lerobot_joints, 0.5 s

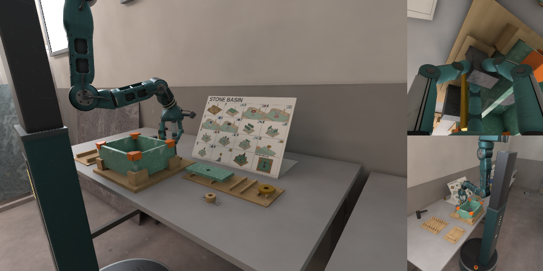R joints 12 -15 115 11 -68 162, 327 -36 97, -12 0 -99, -99 -10 12, 22, tips 0 -17 151, 18 10 152, -17 10 152. Torso joints 830. Base. Camera -208 -868 383, 63 73 -26, 74 -66 -7
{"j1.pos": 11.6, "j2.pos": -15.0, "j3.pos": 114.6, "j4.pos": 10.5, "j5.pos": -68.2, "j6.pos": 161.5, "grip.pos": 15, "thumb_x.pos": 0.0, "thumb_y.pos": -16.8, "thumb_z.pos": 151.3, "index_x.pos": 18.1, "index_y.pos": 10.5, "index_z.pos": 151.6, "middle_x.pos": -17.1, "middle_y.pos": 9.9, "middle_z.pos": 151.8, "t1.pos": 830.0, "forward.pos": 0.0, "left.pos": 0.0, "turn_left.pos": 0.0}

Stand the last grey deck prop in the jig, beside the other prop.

{"j1.pos": 11.6, "j2.pos": -15.0, "j3.pos": 114.6, "j4.pos": 10.5, "j5.pos": -68.3, "j6.pos": 161.5, "grip.pos": 22, "thumb_x.pos": 0.0, "thumb_y.pos": -21.9, "thumb_z.pos": 151.5, "index_x.pos": 22.3, "index_y.pos": 13.0, "index_z.pos": 151.5, "middle_x.pos": -21.6, "middle_y.pos": 12.5, "middle_z.pos": 151.8, "t1.pos": 829.9, "forward.pos": 0.2, "left.pos": 0.0, "turn_left.pos": 0.0}
